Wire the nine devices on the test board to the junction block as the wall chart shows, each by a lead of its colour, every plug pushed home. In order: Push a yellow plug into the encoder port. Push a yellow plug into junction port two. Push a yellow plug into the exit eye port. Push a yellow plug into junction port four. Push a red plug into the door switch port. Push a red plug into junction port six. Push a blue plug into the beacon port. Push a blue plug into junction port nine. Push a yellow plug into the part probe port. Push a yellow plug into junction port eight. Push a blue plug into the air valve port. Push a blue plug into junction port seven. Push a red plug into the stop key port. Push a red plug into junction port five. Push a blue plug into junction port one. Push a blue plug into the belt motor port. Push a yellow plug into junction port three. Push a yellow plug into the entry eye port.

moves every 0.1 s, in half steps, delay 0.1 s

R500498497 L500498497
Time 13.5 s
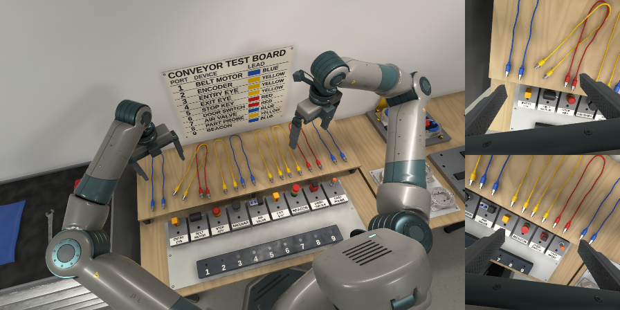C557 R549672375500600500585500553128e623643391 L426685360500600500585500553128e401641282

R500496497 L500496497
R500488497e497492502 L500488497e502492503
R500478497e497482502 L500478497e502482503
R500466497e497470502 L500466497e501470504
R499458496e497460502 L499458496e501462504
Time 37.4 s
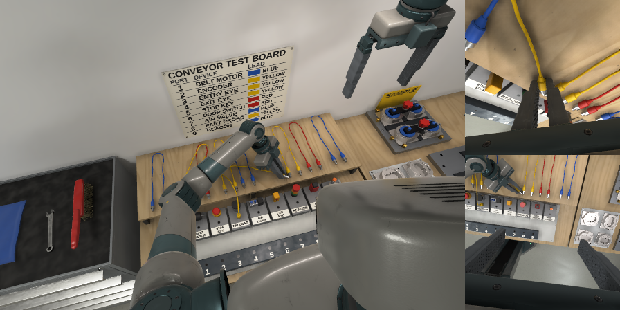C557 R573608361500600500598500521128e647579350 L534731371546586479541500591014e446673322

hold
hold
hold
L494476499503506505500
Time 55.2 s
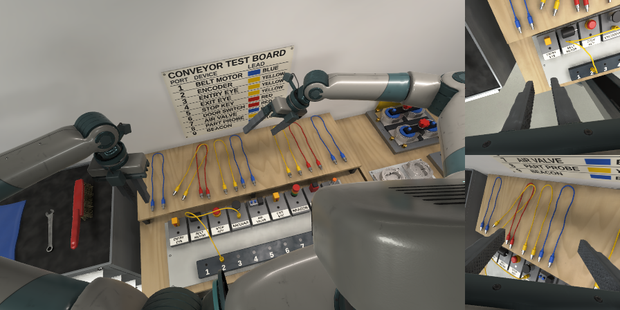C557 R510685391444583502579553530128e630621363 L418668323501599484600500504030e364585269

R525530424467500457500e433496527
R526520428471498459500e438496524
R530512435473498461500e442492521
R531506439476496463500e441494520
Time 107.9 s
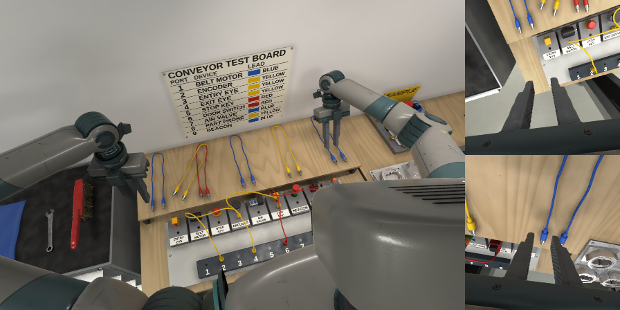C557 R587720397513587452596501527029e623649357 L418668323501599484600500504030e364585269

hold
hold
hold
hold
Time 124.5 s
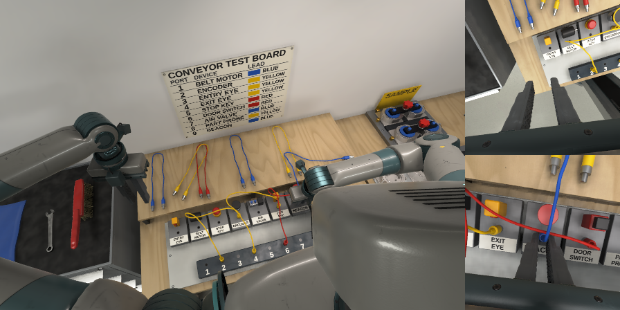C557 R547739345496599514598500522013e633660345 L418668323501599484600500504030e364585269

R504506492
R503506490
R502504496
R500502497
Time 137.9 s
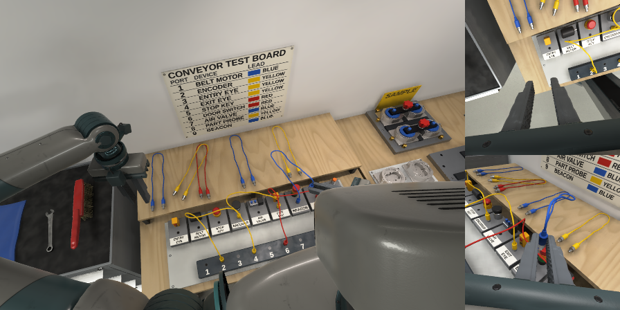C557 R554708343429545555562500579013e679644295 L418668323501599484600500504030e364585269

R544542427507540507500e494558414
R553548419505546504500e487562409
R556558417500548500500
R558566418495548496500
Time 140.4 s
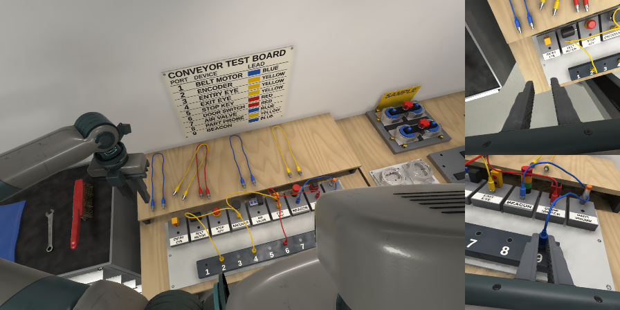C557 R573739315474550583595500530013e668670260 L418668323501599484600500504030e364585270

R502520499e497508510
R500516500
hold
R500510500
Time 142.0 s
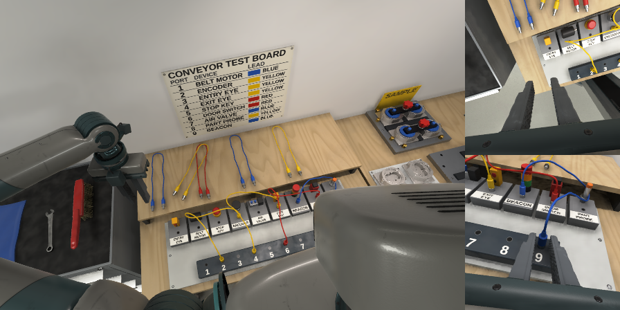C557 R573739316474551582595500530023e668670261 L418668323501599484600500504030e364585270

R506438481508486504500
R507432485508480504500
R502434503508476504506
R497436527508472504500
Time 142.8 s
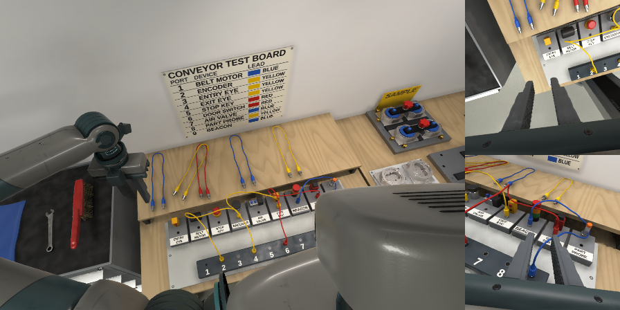C557 R572719323453544577585500553029e679653273 L418668323501599484600500504030e365585270

R482472610490480492500e507450588
R481484613484484487500e499462589
R482490607480488485500
R483496595476494483500
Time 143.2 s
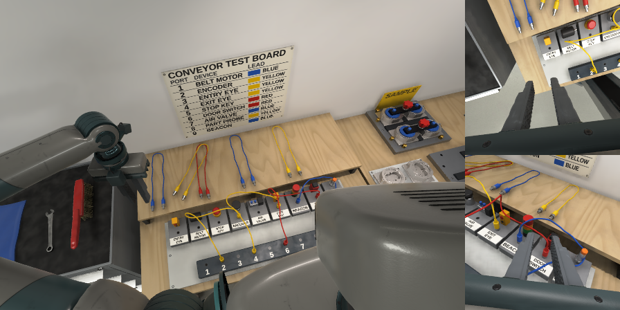C557 R569715345447553566578500563029e681643291 L418668323500599484600500504030e364585270

R487498582473498479500
R487500572471502476500
R488500570467504474500
R485500566463506472500
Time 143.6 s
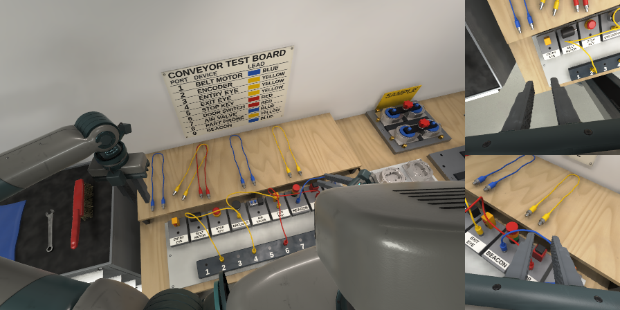C557 R566715360455569556578500563029e676644305 L418668323500599484600500504030e364585270

R484502567458510468500
R478502567454512466500
R476504563452516466500e395524637
R475506559449518465500
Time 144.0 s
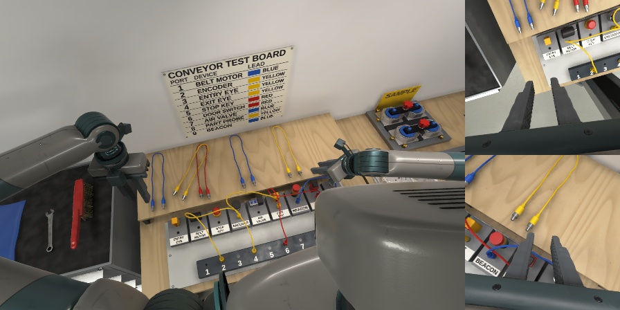C557 R563716373473588538582500557029e663648325 L418668323500599484600500504030e364585270

R475508552448520468500
R473508546448522468500
R472510537448524471500
R473512531447524473500
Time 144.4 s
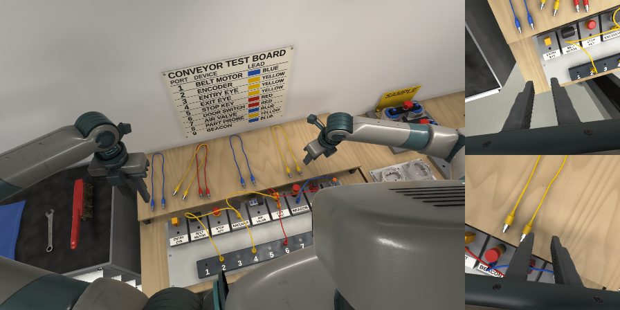C557 R559717381492599514588500548029e648650341 L418668323500599484600500504030e364585269

R473512524447524476500
R474510518448524478500
R474506511449524479500
R475504506449526482500e391486550
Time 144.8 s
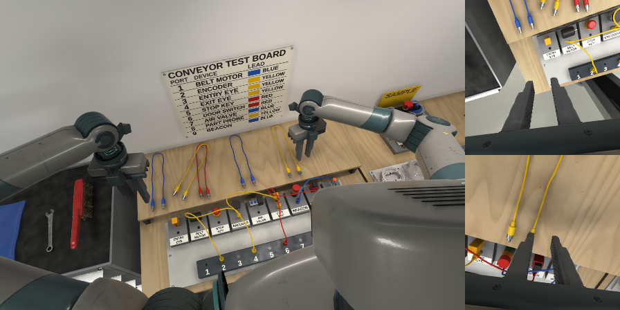C557 R554720386507597477595501532029e622651356 L418668323500599484600500504030e364585269

R477502502454524486500e404472545
R483500500460520489500e420466539
R490498500475514493500e444480525
R496498498488508496500e469488515
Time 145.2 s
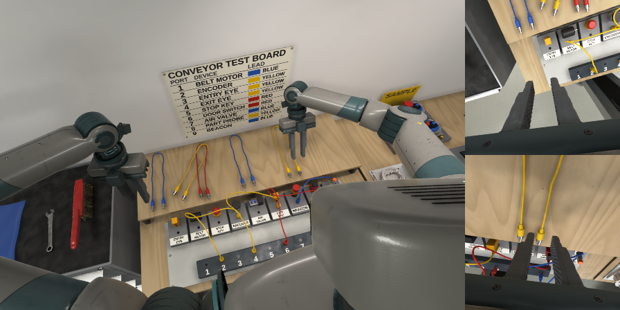C557 R550720386510588453598500521029e610648362 L418668323501599484600500504030e364585269

hold
R503498498
hold
hold
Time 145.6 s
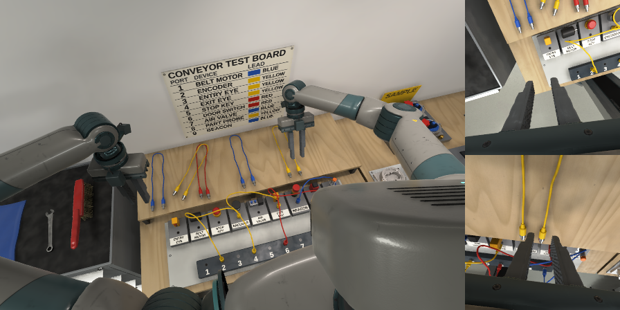C557 R550720386509586450598500519029e607646364 L418668323501599484600500504030e364585269

hold
R504506485494500499500
R508514470486500498500e486506500
R510524459481500497500e481506501
R512528458481502497500e478512500
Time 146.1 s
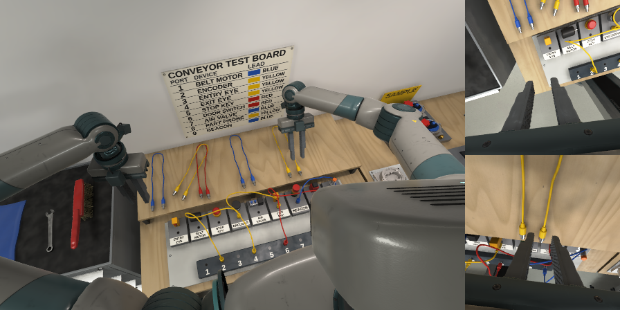C557 R550721384510585448598500519029e606647364 L418668323501599484600500504030e364585269

R509538464482502498500e475522496
R508544470484502499500
R506538481
R505526489496500498500
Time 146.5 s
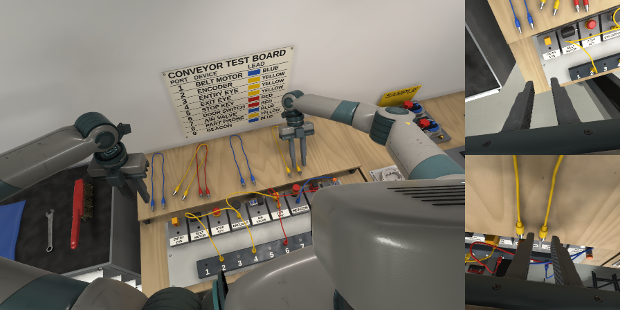C557 R551729378511577438598501518029e603651363 L418668323501599484600500504030e364585269

hold
hold
hold
R502500499501500502470
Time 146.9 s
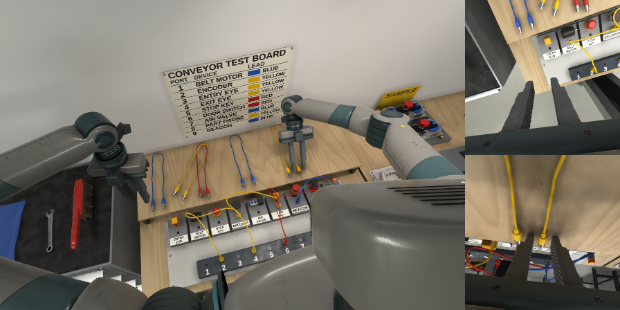C557 R552731377511577437598500517029e602652362 L418668323501599484600500504030e364585269

hold
R503498498
R503498498500500500500
hold
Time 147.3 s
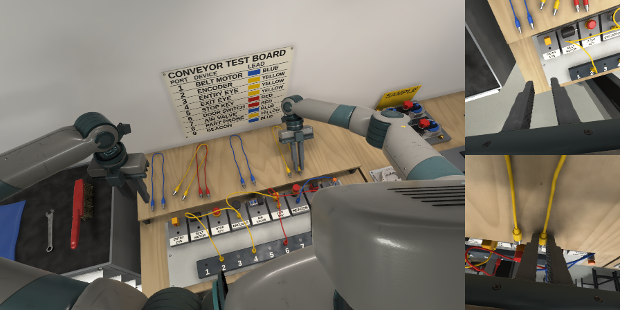C557 R552731377511577437598500517013e602652362 L418668323501599484600500504030e364585269

hold
R506482501510498500500
R510464503519496503500
R518444505531494505500
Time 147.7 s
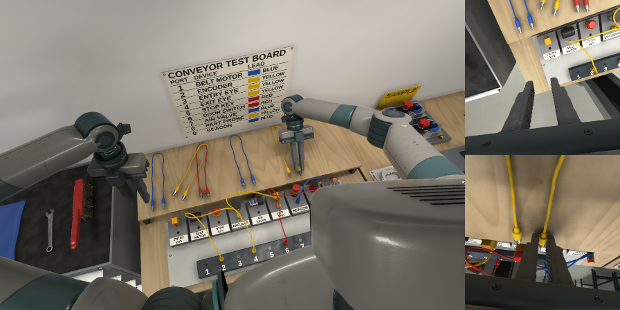C557 R552729377512580441598499519013e606650362 L418668323501599484600500504030e364585269

R523436506536494509500
R532436507541492510500
R538440505542492512500
R546448502542492512500
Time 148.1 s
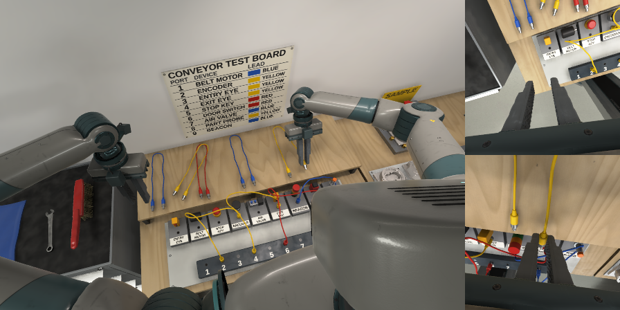C557 R556719379510591460597500523013e618644361 L418668323501599484600500504030e364585269

R549456500542492512500
R552466498542490512500
R553472495544490513500e599466450
R553478492544490513500e598472441
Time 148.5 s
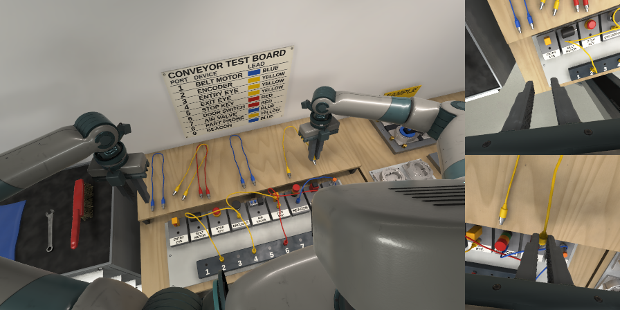C557 R564712379505599486596500528013e637638355 L418668323501599484600500504030e364585269

R551482489545490515500
R547488484543490516500
R545490483543490516500
R542496480543490516500
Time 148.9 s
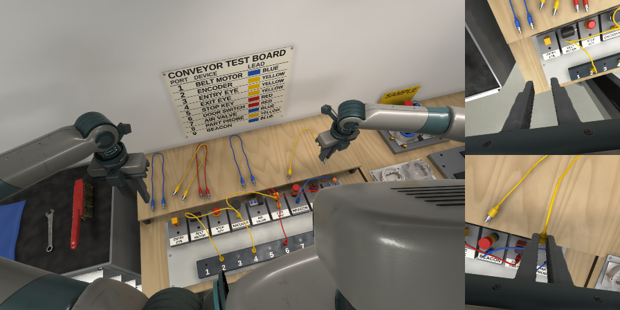C557 R574709377494599516594500534013e658633339 L418668323501599484600500504030e364585269

R540500477543490516500
R537506469543490519500
R535508463543490519500
R533514457543490519500
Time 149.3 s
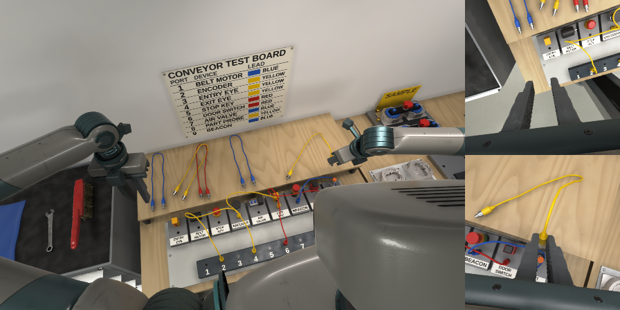C557 R580710373485592537592500539013e669632327 L418668323501599484600500504030e364585269

R531516449543488519500
R526522443538488520500
R522524441535488519500
R523542438529484517500
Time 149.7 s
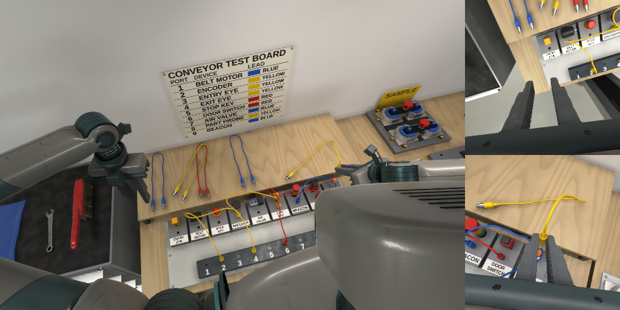C557 R585714364470576558589500545013e681628306 L418668323501599484600500504030e364585269

R524566437525476514500
R522584443520466511500
R519588457513460508500
R512574475508464504500
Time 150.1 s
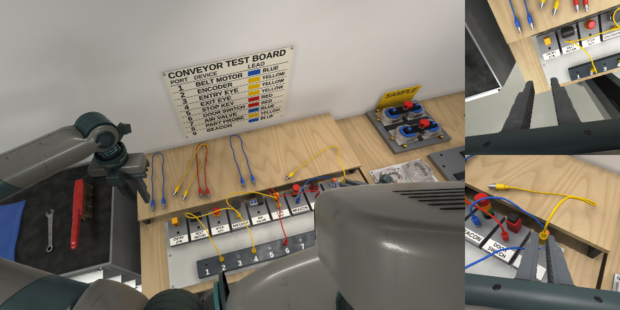C557 R589727354454565561580500560013e683629299 L418668323501599484600500504030e364585269

R505556489
R494536502e491524511
R485518510
R484504511
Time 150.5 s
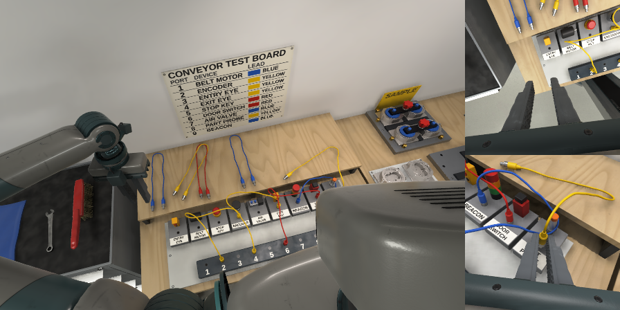C557 R589735353448564557574500567013e683632299 L418668323500599484600500504030e364585270

hold
hold
hold
hold
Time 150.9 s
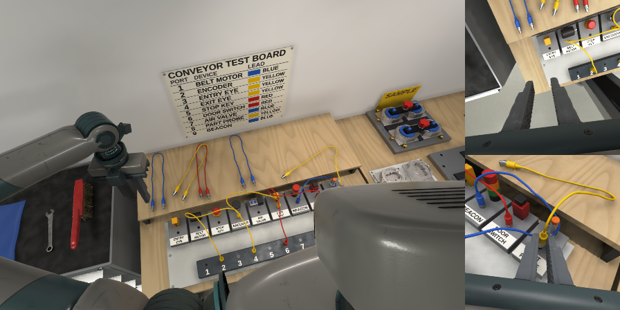C557 R588735355448564557574500567013e682633300 L418668323501599484600500504030e364585269

hold
hold
hold
hold
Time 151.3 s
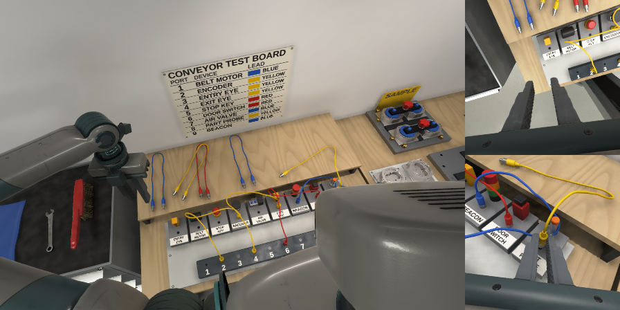C557 R587735355448564557574500567013e682633300 L418668323501599484600500504030e364585269

hold
hold
hold
hold
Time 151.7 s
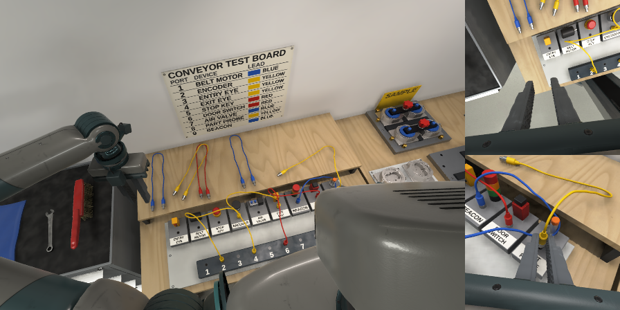C557 R587735355448564557574500567013e682633300 L418668323501599484600500504030e364585269

hold
hold
hold
hold
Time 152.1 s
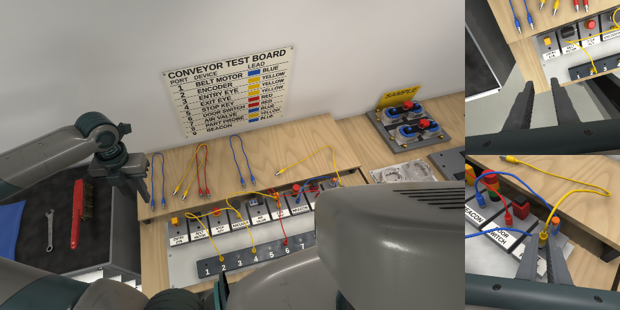C557 R587735355448564557574500567013e682633300 L418668323501599484600500504030e364585269

hold
hold
hold
hold
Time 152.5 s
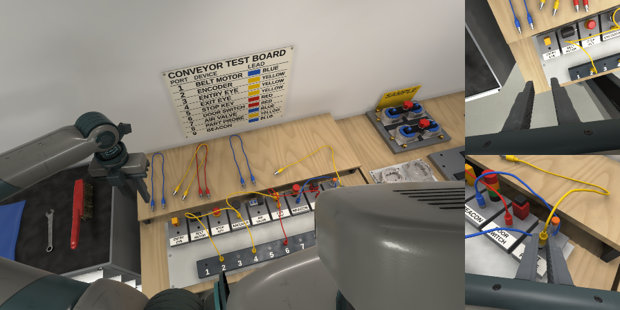C557 R587735355448564557574500567013e682633300 L418668323501599484600500504030e364585269

hold
hold
hold
hold
